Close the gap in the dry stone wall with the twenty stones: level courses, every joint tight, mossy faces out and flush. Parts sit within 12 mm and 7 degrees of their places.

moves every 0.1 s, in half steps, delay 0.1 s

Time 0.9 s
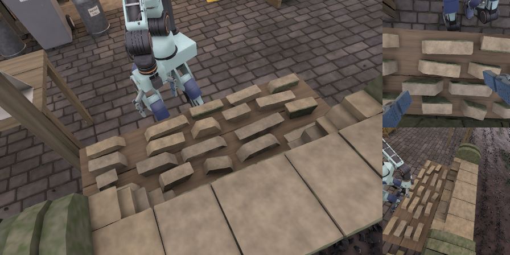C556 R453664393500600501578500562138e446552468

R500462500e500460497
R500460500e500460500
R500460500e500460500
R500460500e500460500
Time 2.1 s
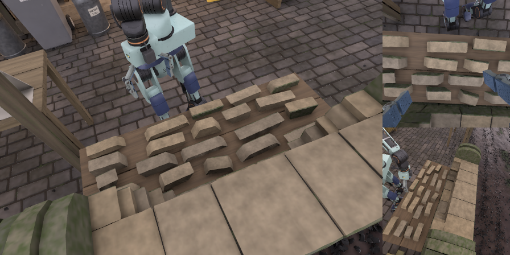C556 R453638393500600501578499562138e446525468

R500476500e499464494
R500488500e499480494
hold
hold
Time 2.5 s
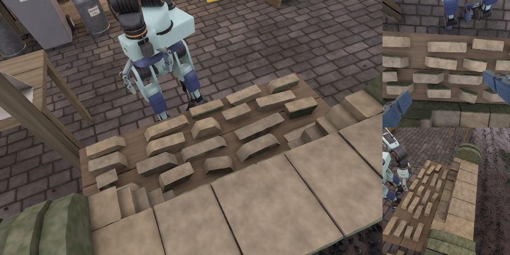C556 R453633393500600501578499562138e446518467

hold
hold
hold
B504501494
B513504480
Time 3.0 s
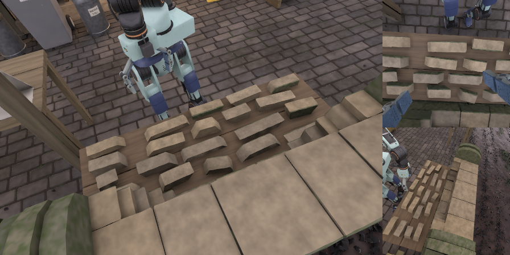C556 R453633393500600501578499562138e446518468

B524508462
B534511447
B539512439
B541512436
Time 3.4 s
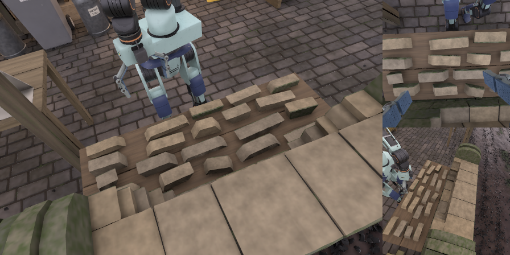C556 R449633386500600501586499552138e451518462

B539512440
B533510448
B524508461
B513504478
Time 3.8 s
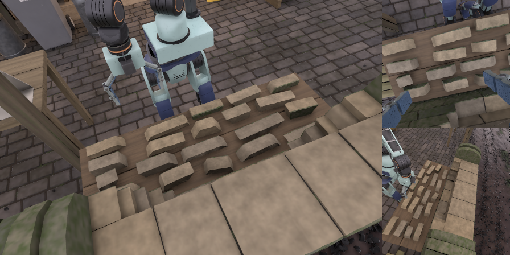C556 R444633377500600501593499536138e458518451

hold
hold
R499500502
hold
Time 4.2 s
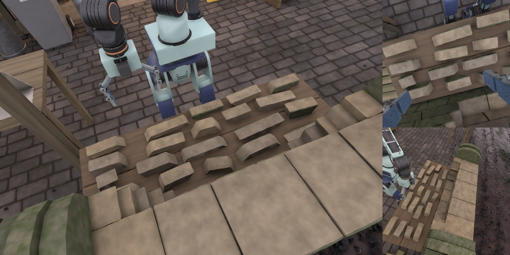C556 R442633376500600501594499534138e460518448

hold
hold
R515520507500488500460
R532542515499476502460
R548560520499464502460
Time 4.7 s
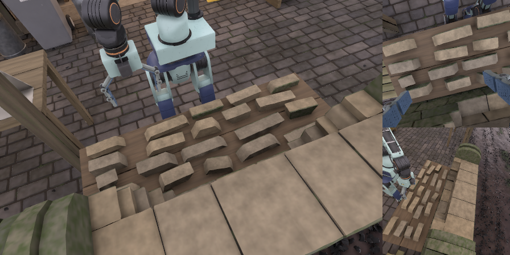C556 R443635377500600501593499537135e460518448

R557572525500456500460
R562580529500454500466
R565584531500452500500
R563580530498450499500
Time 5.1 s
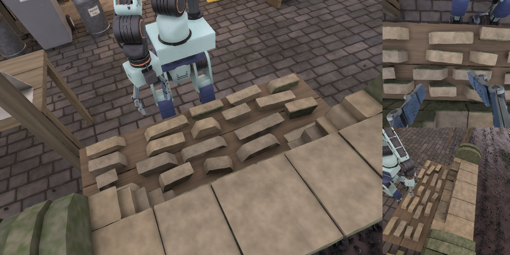C556 R455650382499600501577500564083e460519444

R563580530498452499500
R563582530500452500500
R566584529500450500500
R564582528500452497500
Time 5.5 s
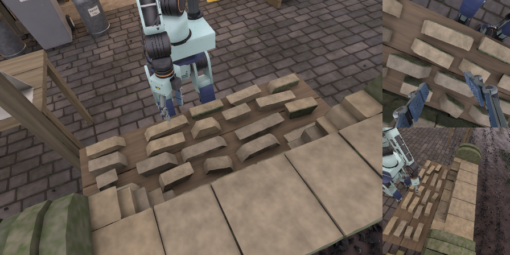C556 R468668389499600500549500587078e461523434

R563580530500452497500
R565580531500452500500
R565582531500452500500
R562578529500454500500
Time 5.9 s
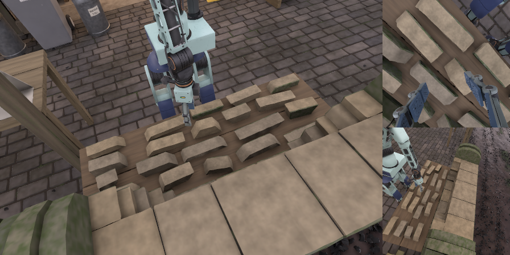C556 R482686395500600500513500599078e470532418

R557574528498456499500
R548558523498464499500
R535542517500474500500
R517522508500488500500
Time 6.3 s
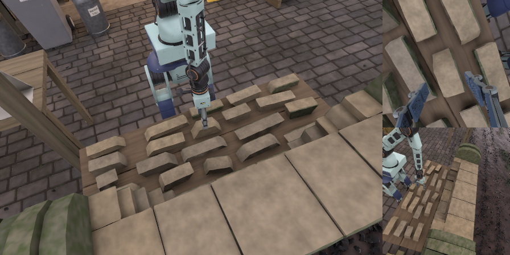C556 R494702401500600500481500598078e491544408

hold
hold
hold
R502516501
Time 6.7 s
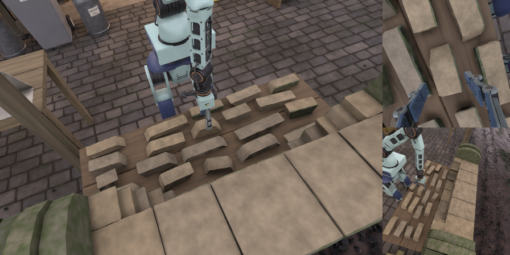C556 R496705402500600500476500597078e496547407

R503532502
R502540501
R500538500
R500532500
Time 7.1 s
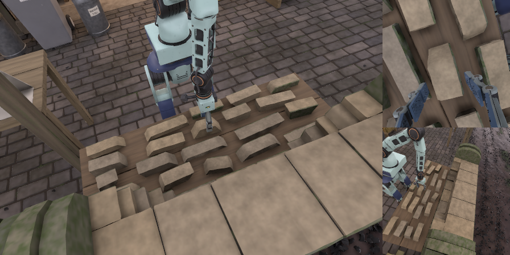C556 R496710402500600500476500597078e501553405

R500526500
R500514500
hold
R500500500
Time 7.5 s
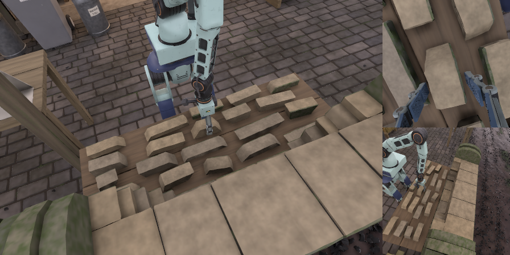C556 R496716402500600500476500597078e505558402

R500500500500500500467
hold
hold
hold
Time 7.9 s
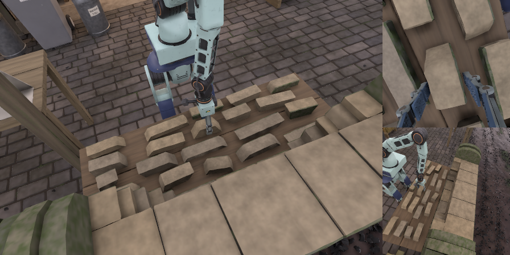C556 R496716402500600500476500597066e505558402

hold
hold
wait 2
R500478497
R500452497
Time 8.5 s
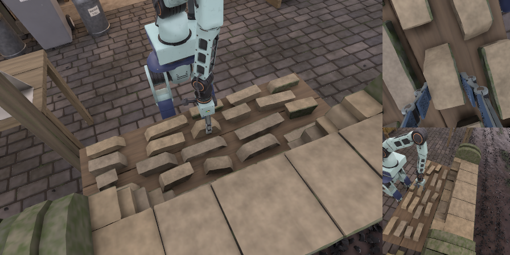C556 R496716403500600501476499597059e505558402

R500426500
R500406500
R502402494
R508408486498498499500
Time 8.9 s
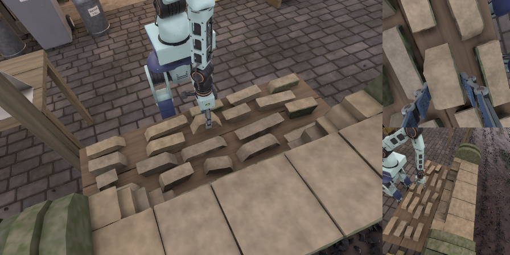C556 R497702402500600501476499597059e495545409

R527426466
R546444445500496500500
R561458426
R565470424498496499500
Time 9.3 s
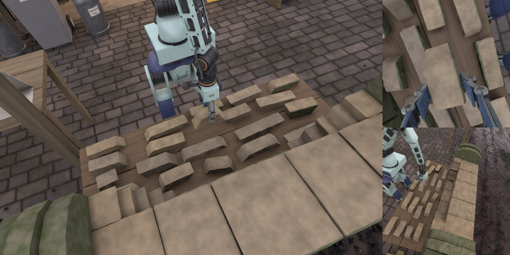C556 R502687396499600501474499597059e480535416

R565472424497496498500
R565472424497496498500
R567470423497496498500
R564472426498496499500
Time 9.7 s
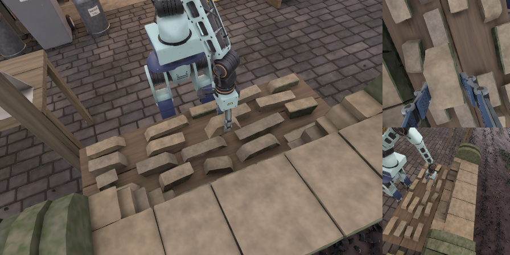C556 R516682379500600501471499596059e480539411

R565472424498496499500
R564472426498496499500
R560474425
R558476424497498498500
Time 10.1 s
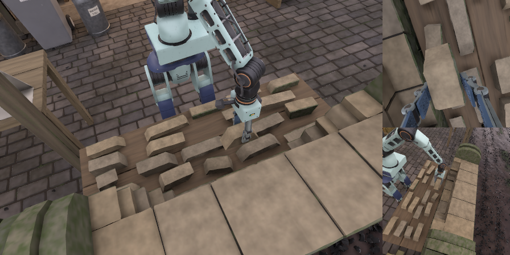C556 R530677363499600501468499595059e484546404

R553480424497496498500
R546484426
R533488439
R520490455
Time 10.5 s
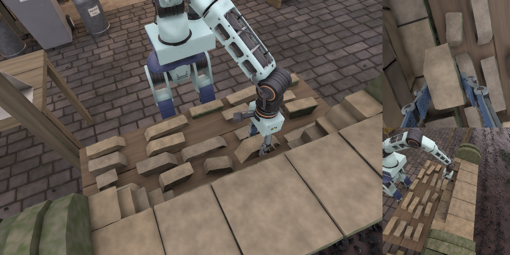C556 R542675347500600501466499594059e490557398

R508492473
hold
hold
R499490502
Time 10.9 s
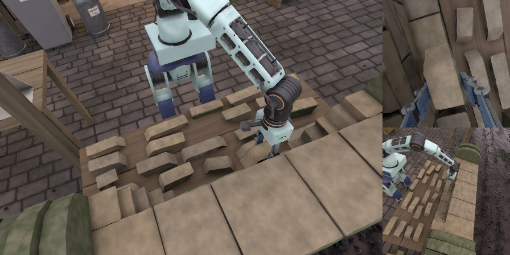C556 R545675340500600500466500594059e492561395

hold
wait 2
R499490502
hold
hold
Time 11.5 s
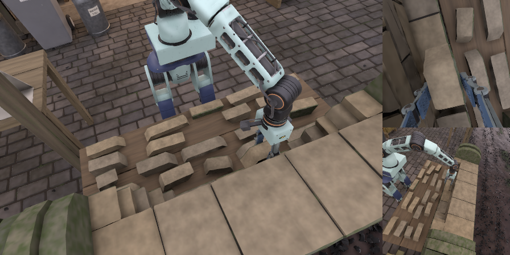C556 R545674340500600500466500594059e492561396

hold
R512504504
R524516509
R534528515
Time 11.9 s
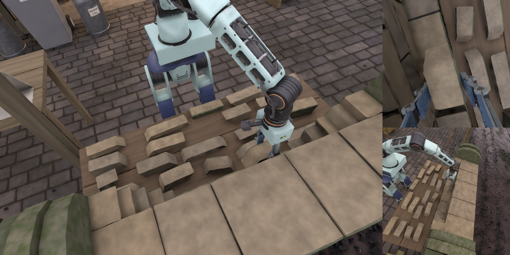C556 R547676341500600500466500594059e492561395

R537534514
R539536515
R539536515
R534532515
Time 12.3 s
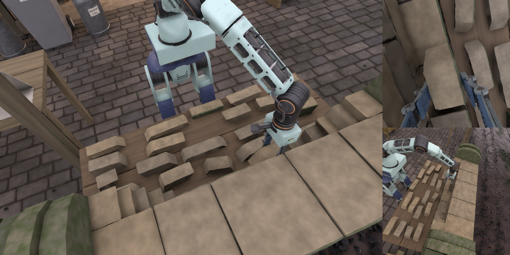C556 R555685344500600500466500594059e499567395

R533528513
R527522511
R524518509
R518512507
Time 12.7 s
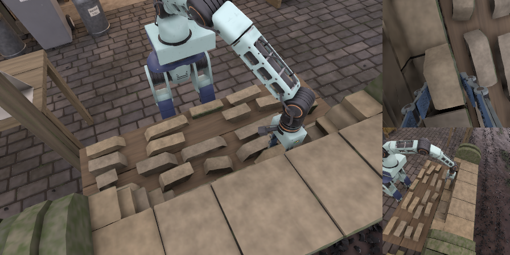C556 R562693346500600500466500594059e505574394

R515510507
R509504505
R506504502500500500512
R502500501
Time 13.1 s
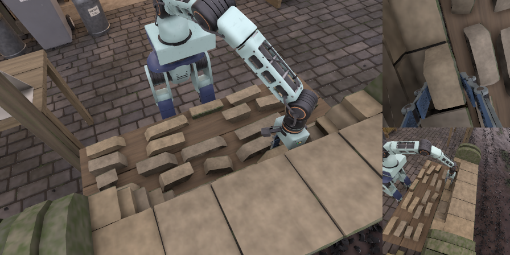C556 R565696347500600500466500594059e507577394

hold
hold
hold
hold
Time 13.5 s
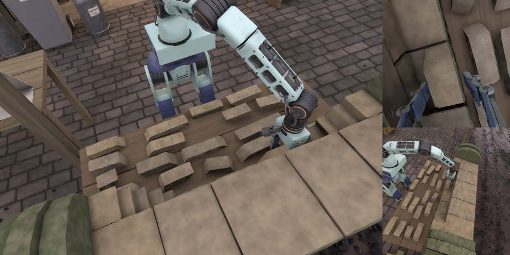C556 R565696347500600500466500594071e508577394

hold
hold
hold
R499502502
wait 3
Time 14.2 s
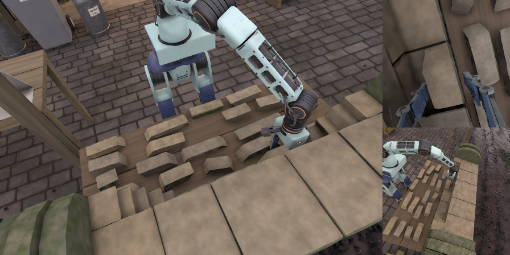C556 R564696348500600500466500594071e508577394

R500476500
R497450500
R480436499
R460442499
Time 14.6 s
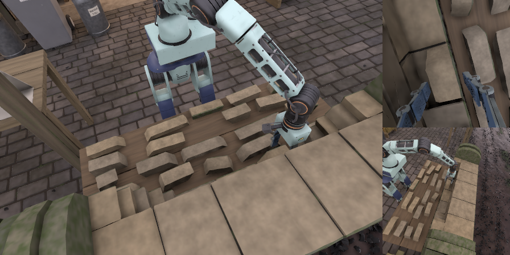C556 R564689348500600500466500594071e507574395

R428468497
R404498495500498500496
R391514493
R390516494502498501500
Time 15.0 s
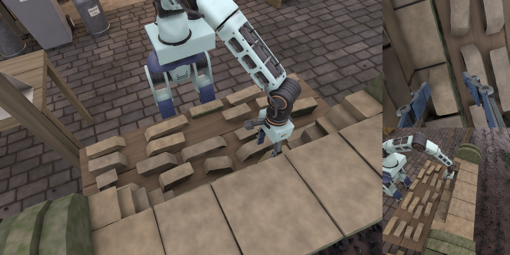C556 R547684347500600499465501594068e496563396

R388514496502498501500
R390514494
R390514494500498500500
R388514493
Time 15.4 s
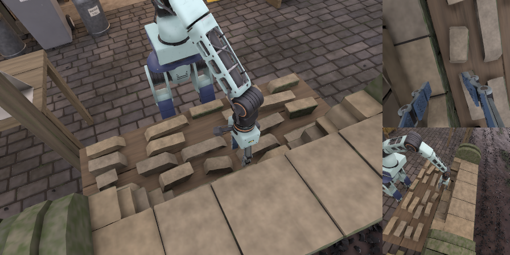C556 R523687346500600500464500593067e482558395

R390514494502498501500
R390516494e432500499
R390514494e432500502
R391514495499498502500e435500505
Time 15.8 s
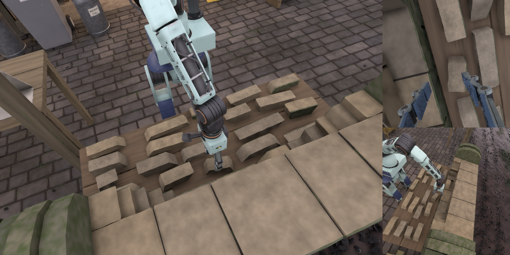C556 R498690344500600500463500593067e467557395

R391514495e437504506
R390514494e438508507
R388514493500498500500
R390514494
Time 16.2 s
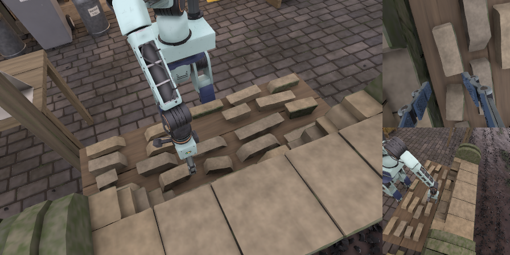C556 R475693343500600500462500592067e453557396

R387514494
R390514494
R390514494500498503500
R390514494
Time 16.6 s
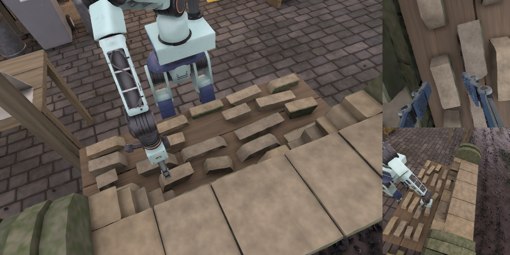C556 R451697342501600500461500592067e438561399

R391514495
R388514496500498500500
R390514497
R390514494
